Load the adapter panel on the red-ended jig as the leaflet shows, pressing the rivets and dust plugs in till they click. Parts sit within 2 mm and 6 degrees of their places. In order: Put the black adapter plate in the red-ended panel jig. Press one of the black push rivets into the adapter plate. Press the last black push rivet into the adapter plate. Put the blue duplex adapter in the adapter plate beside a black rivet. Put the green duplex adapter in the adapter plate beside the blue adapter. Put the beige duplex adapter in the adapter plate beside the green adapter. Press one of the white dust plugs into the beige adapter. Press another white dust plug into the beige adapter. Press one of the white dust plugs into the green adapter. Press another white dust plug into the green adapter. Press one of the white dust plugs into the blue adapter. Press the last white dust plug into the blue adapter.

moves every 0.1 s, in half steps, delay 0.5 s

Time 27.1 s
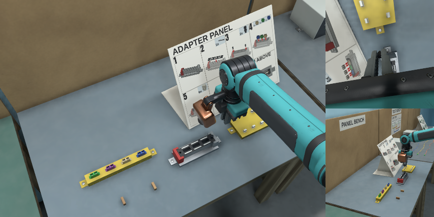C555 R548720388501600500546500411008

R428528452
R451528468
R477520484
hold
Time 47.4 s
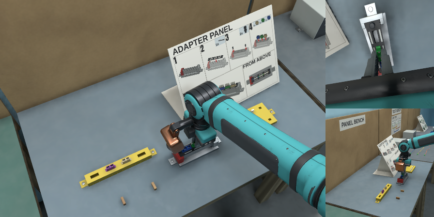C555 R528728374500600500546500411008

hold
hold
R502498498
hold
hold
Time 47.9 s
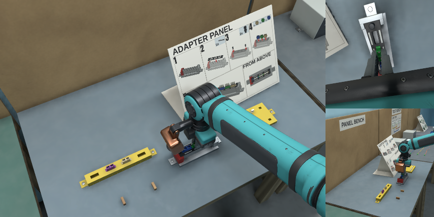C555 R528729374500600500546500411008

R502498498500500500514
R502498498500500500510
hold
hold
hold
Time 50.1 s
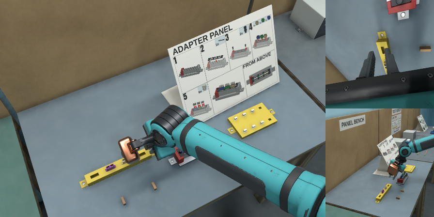C555 R487724367476595522541530414022

hold
R500500498
hold
hold
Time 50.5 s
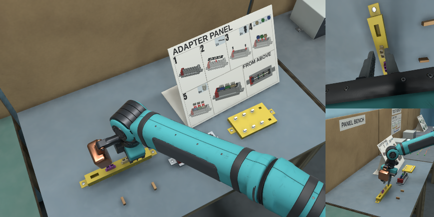C555 R473728362494600505545507411022

hold
R502510498
R502522498
R502524498
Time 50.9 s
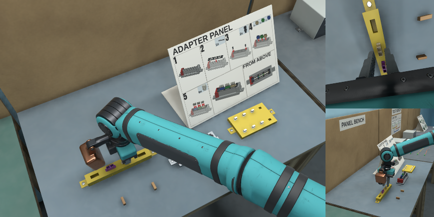C555 R472730362500600500546500411022

R502518500
hold
hold
hold
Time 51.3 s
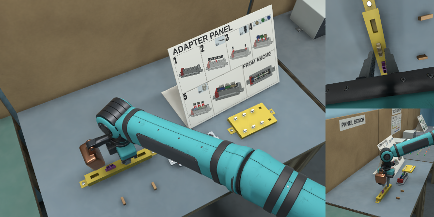C555 R472731361500600500546500411022

R502498500498500500478
hold
R502498500500500500500
hold
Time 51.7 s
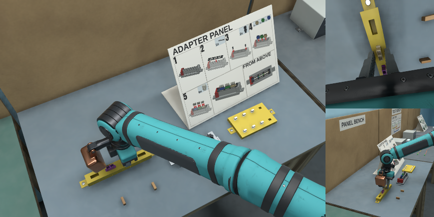C555 R472734362500600500546500411022

hold
hold
hold
hold
hold
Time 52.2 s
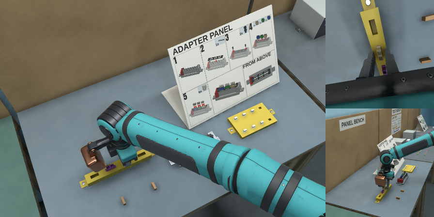C555 R472734362500600500546500411022

hold
R502476498
R506456499
R525444504
R551446511
R579454518
R597460521
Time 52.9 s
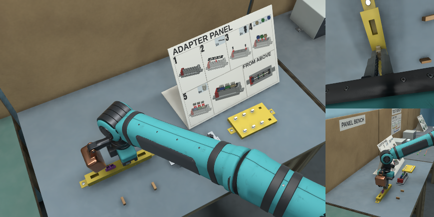C555 R472734362500600500546500411008

R610464525
R615468526
R616472525
R616474525
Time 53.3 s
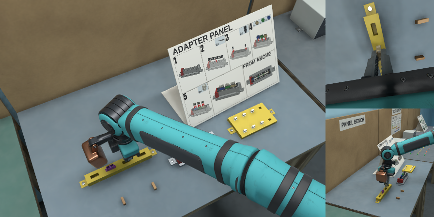C555 R477726363500600500546500411008

R618480525
R621484527
R619492527
R618500525
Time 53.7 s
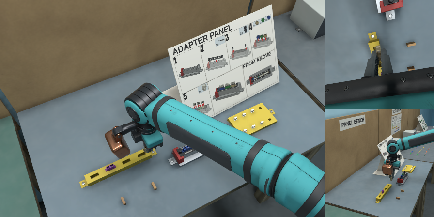C555 R497719368499600500546500411008

R608514525
R595528521
R568538516
R540536509
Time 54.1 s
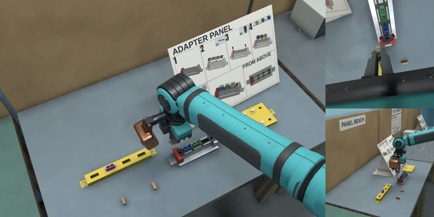C555 R515717372499600500546500411008

R517524503
R506512499
hold
hold
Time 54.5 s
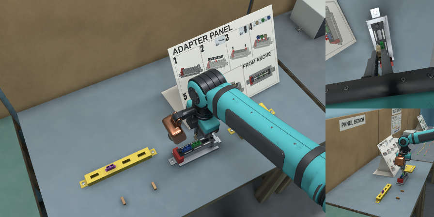C555 R533720377499600500545500411008

hold
hold
R500500500
R500502500
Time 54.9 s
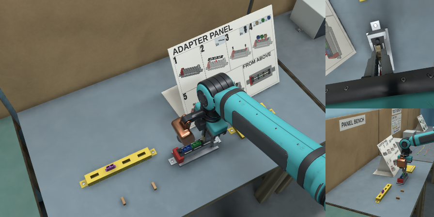C555 R536724378500600500546500411008

R500506498
R500510498
R500512498
R502512500
R502512498
R502512498
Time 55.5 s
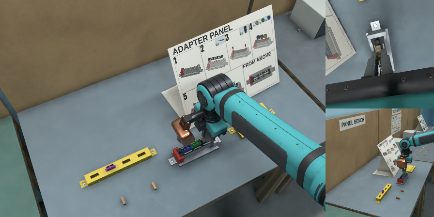C555 R536725378500600500546500411008

R502512498
R502512500
R502512500
R500512500
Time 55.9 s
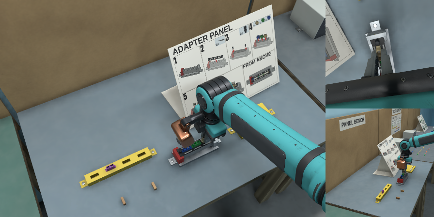C555 R536727378500600500546500411008

R500514500
R500498500
hold
hold
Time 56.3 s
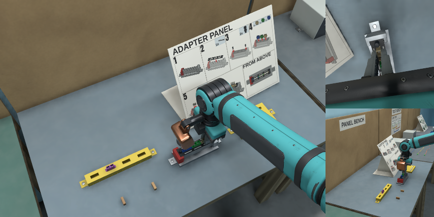C555 R536729378500600500546500411008

hold
hold
hold
R502498498500500500514
R502498498500500500510
